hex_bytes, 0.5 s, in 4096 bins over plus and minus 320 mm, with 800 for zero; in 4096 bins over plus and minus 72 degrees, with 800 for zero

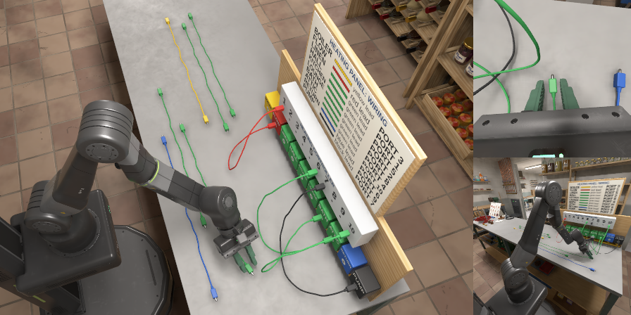R 30 1147 347, 35 79 -50, -82 0 -57, 26. Base. Camera 1178, 0 85 52, 100 0 0

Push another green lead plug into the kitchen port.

7CE7FF83C80480780AC3E800800800
